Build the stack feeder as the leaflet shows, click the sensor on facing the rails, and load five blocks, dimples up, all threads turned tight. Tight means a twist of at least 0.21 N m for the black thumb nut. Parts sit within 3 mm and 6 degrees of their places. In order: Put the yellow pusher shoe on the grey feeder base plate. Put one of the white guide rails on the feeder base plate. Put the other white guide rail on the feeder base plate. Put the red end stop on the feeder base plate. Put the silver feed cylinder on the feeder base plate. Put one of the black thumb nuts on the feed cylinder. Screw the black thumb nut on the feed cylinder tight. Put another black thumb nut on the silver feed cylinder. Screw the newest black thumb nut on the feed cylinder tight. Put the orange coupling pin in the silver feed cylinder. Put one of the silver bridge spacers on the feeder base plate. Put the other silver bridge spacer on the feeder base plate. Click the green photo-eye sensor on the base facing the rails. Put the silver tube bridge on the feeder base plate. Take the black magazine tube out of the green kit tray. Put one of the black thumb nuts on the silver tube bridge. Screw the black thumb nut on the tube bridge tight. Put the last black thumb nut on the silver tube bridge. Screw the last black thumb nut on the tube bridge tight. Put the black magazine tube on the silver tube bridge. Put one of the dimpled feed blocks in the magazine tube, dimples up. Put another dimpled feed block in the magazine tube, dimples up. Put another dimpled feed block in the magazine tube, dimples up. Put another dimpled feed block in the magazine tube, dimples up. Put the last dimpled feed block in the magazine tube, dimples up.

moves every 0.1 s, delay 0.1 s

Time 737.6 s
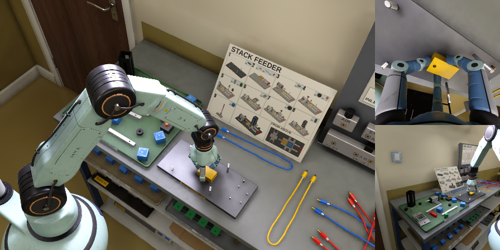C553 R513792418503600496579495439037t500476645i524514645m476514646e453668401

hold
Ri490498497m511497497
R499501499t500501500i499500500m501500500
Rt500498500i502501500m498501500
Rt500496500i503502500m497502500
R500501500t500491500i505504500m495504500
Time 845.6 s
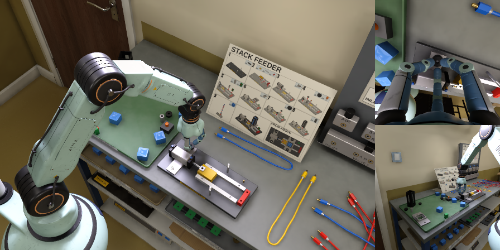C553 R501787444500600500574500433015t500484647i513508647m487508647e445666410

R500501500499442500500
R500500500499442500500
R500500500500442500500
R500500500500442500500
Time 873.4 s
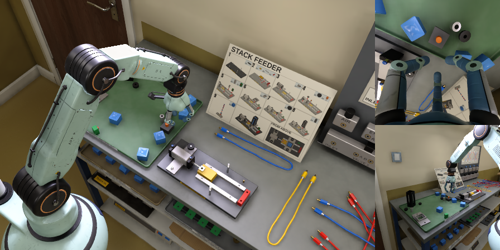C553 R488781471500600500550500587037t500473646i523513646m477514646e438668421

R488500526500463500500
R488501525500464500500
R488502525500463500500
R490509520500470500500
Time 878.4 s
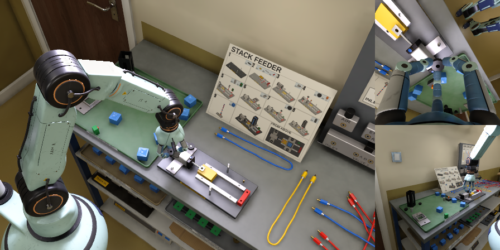C553 R484778424499600501402499520021t500481646i517510646m485508646e430653396

R501527493499493499500i487492493m512495494
R500517498499497500500
R500506500
hold
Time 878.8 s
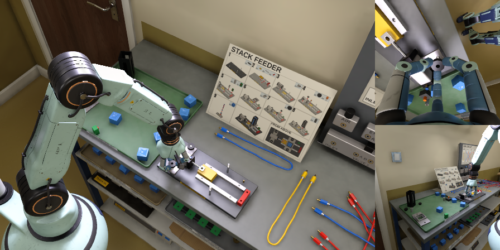C553 R484786422500600500401500513021t500481646i517509646m485509646e435655398

hold
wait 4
R500501501
R500503502
R500505501
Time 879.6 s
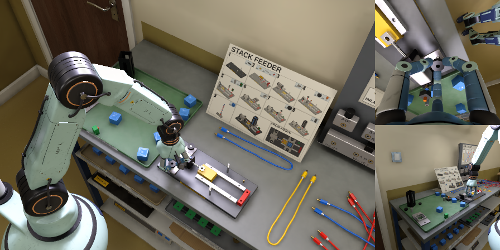C553 R484786422500600500401500513021t500481646i517509646m485509646e435655398

R500505500
R500505500
R500506500
R500506500
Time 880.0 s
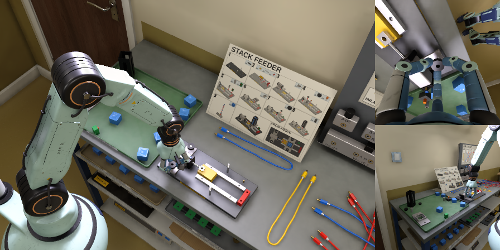C553 R484789422500600500401500513021t500481646i517509646m485509646e437657400

R500506500
R500505500
R500505500
R500505500
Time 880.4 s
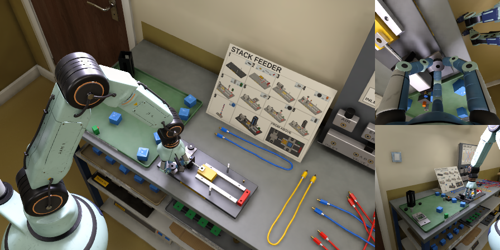C553 R484791422500600500401500513021t500482645i517509646m485509646e438658400

R500500500
hold
hold
hold
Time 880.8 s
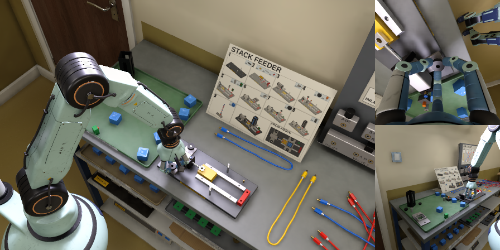C553 R484791422500600500401500513021t500482645i517509646m485509646e438658400

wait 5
R500501500500507500500
R500501500500521500500
R500501500500524500500
R500501500500513500500
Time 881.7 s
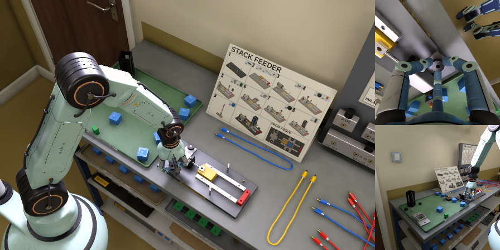C553 R484791422500600500406500535021t500481645i518509646m485509646e438658400

R500501500500504500500
hold
hold
Ri486494493m511494495
hold
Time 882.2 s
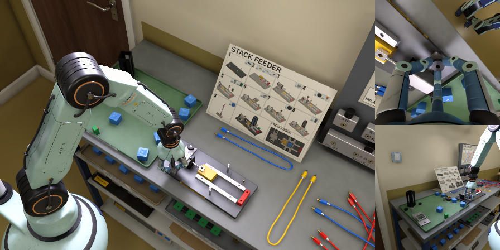C553 R484791422500600500408500538021t500481645i518509646m485509646e438658400

R500500500t500505498i491496496m507496497
R500499500t500501499i498499499m502499499
Rt500498500i501500500m499501500
R500499500i501500500
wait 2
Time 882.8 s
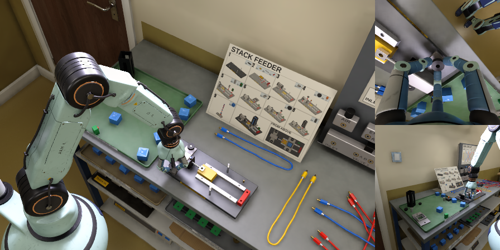C553 R484790422500600500408500538025t500479646i519510646m484510646e438657400

R500492500t500500501i499500500m499500500
R499486499t500503501i497499500
R499489499i501501501
Rt500504500
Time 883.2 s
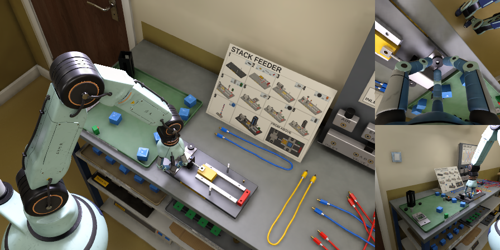C553 R484787422500600500408500538024t500481646i518510646m483510646e435656399

R501500500500500500500t500502499i497499499m503498499
Rt500505497i491495496m508495496
Rt500502500i496498500m503498500
Ri498499501m501499501
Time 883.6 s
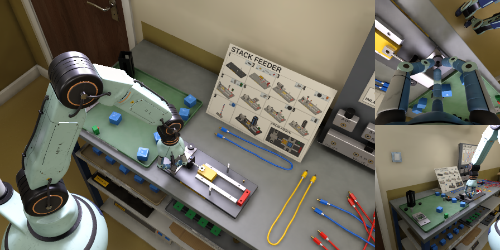C553 R484786422500600500408500538014t500485645i514508645m487507644e435655398

Rt500498501i502501501m498502501
R500501500t500504499i494497498m505497498
R500505500t500501499i498499499m502499499
R500509500t500505498i493496497m506496497
R500507500t500507497i490494495m509495495
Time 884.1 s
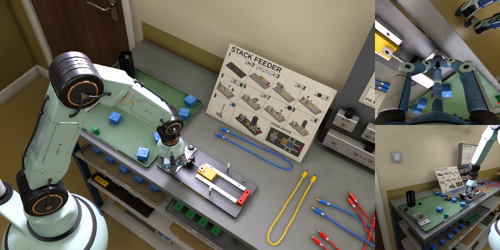C553 R484788422500600500408500538010t500487645i511507645m489506644e436656399

Rt500508496i490494495m509495495
hold
Rt500496502i507504504m493505505
Rt500494504
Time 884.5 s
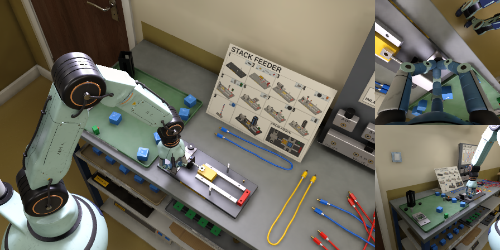C553 R485788421500600500408500538000t500489644i506503642m494502641e436656399

Rt500494504
R499503501500503500500t500494504i506505504m494505504
R499505501500522501500t500494503i506505504m494506504
R498507501501544501500i507506504m493506504
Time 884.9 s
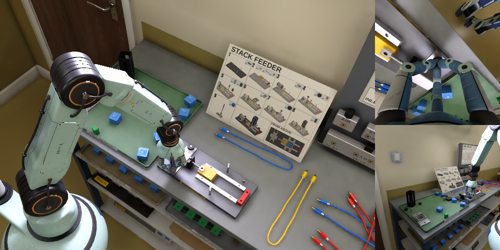C553 R484788422501600500408501540006t500487646i510504644m491504644e436656399

R498508501501556501500t500493503i507507504m492506504
R498508501500559501500t500493503i507508505m491506505
R498508501500559501500t500493503i508509505m491507505
R498508501501559501500t500492503i509509505m490507505
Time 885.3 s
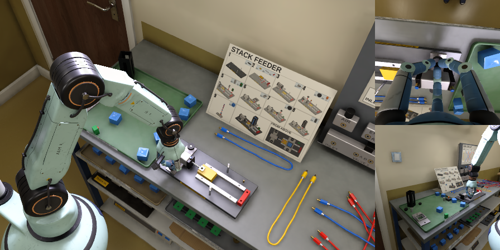C553 R484788422501600500471500596008t500486646i510504644m490505645e436656399

R498508500501559501500m490508505
R499508501501558501500i510510505m490509505
R499508501501558501500i511509506m489509505
R499508501501558501500i512510506m489510506
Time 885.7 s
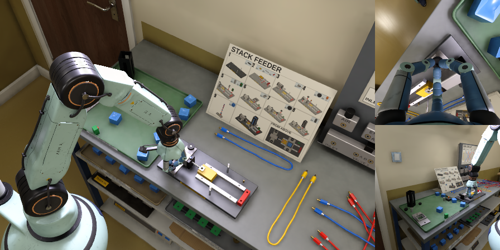C553 R484788422501600500556499583013t500481648i510506645m489505645e436656399

R500508501500558501500t500502499
R500508501500559501500t500505498i514510507m488509506
R500508501501559501500t500505498
R500508501501559501500i515510507m487509507
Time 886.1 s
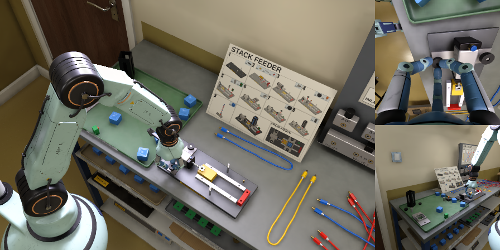C553 R484788422501600500598499520013t500481648i510507645m489507645e436656399

R501508501501559501500
R501509500501558501500t500501500i516509507m486508507
R501509500500558501500i516509507m485507507
R501509500500558501500i516510507
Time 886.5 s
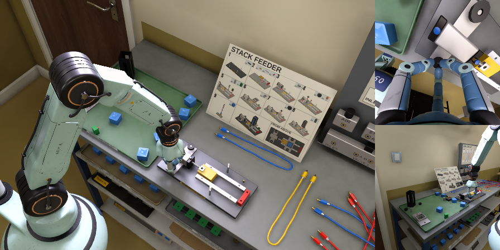C553 R484788422500600500571500429012t500484647i511507646m490509646e436656399

R500509500500559501500i517510507m483506507
R500510499501559500500i517510506m483506506
R500510499501558500500m482506506
R499509499500556501500i518511506m481506506
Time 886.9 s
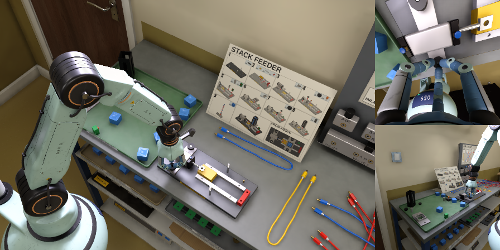C553 R484788422501600500500500400012t500485647i511507646m490509646e436656399

R499504499500537501500
R499499499500511501500m480505506
R499499499500480500500m496500501
R500499500500455500500i500501500m510495496
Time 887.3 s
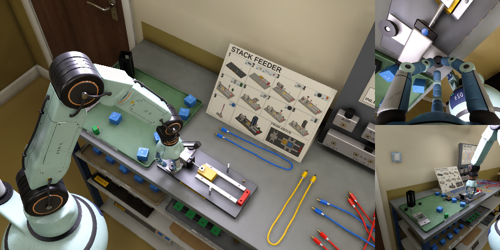C553 R484787422500600500450500413030t500485647i522512650m474513652e435656399

R500499500500445500500i489493496m513495495
R500500500500442500500i487492495m510496496
R500500500500442500500i491494496
R500500500500442500500i495497498
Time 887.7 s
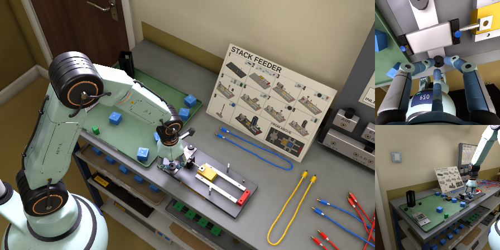C553 R484787422500600500525500403020t500485647i518511649m484509647e435656399

R500501500500442499500
R500501500500442499500
R500500500499442500500
R500500500499442500500
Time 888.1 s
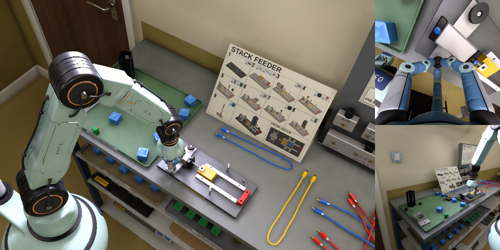C553 R484787422500600501591500458015t500485647i513508647m486508647e435656399

R500500500500442500500
R500500499500442500500
R500501499499442500500
R500501500499442500500
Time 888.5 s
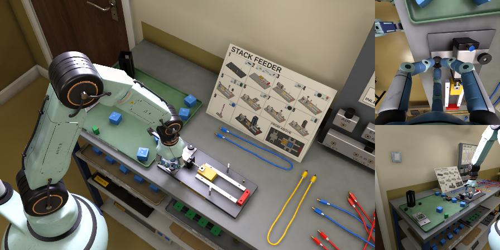C553 R484787422500600500585500553015t500485647i513508647m486508647e435656399

R500500501500442500500
R500500500500443500500
R500500499500443499500
R500500500500442499500
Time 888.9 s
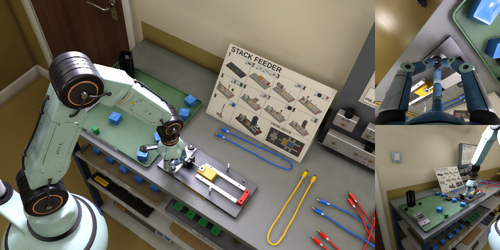C553 R484787422500600500513500599015t500485647i513508647m486508647e435656399

R500500500499442500500
R500500500499443500500
R500500500500442500500
R500501500500444499500
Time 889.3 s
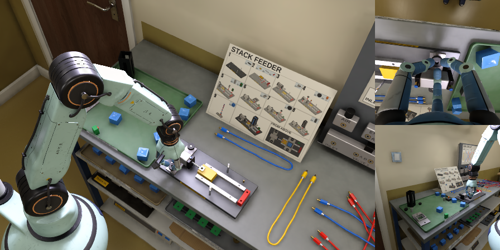C553 R484787422500600500440500580015t500485647i513508647m486508647e435656399

R500506500500463499500
R499510500500487500500
R500508500
hold
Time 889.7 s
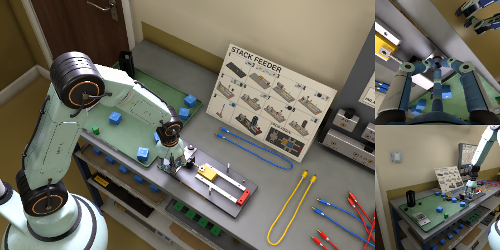C553 R484788422500600500407500537014t500485646i513508646m486508647e436656399

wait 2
Rt500499501i501498501
R499508501500506501500
R499506501500527501500
R499505500500549501500t500499501
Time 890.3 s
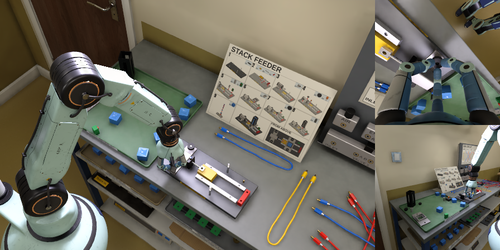C553 R484788422500600500408500540015t500485646i513508646m487508647e436656399

R499505500501558501500
R499505500501559500500
R499505500500559501500
R500505500501560501500i501500501
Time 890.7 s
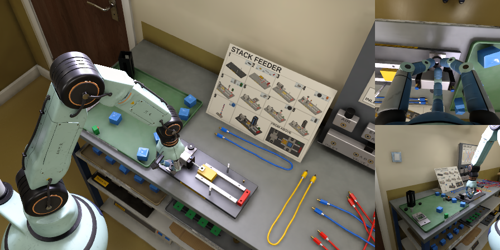C553 R484788422501600500463500593013t500485646i513507646m489508646e436656399

R500506500501560501500m498499500
R499505500500559501500t500498501
R499505500500559501500
R499505500501560501500i501500501
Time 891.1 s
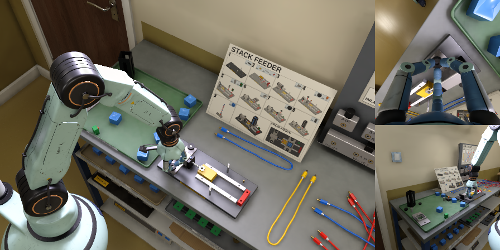C553 R484788422501600500558500581013t500486646i513507646m487508646e436656399

R499505500501559501500t500497502
R499505500501558501500i501500501m500500501
R498505500500559501500t500496502
R498505500500560501500
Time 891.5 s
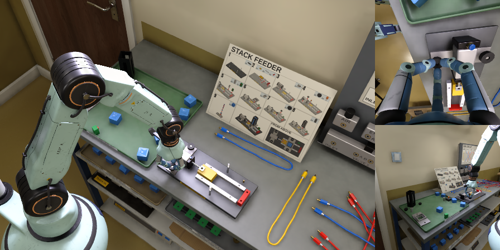C553 R484788422500600501600500507014t500486647i513506647m487509647e436656399

R499506500500560501500t500497501i501503501m499496500
R499506500500560501500t500501500i500505501m499495500
R499506500500560501500t500502499m499494500
R499506500500559501500i500505501m499494500
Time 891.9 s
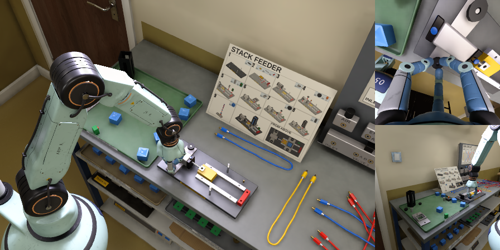C553 R484788422501600501568500427017t500483648i514505647m487511647e436656399

R498506500500559502500i500505501m499493499
R498506500501560502500m499493499
R499505501501560501500i499505501
R499504501500553501500m499494500
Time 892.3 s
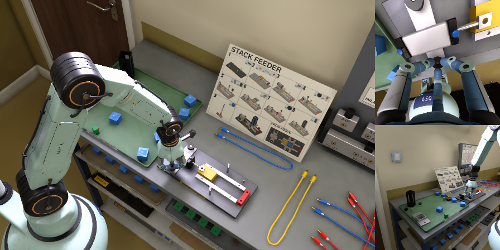C553 R484788422500600500497500400016t500484647i514507646m487508647e436656399

R499499501500532501500m500495500
R499494501500506500500i499503501m500497500
R499495500500476500500i499501500m501502500
R499498499500453500500i500497499m501504500
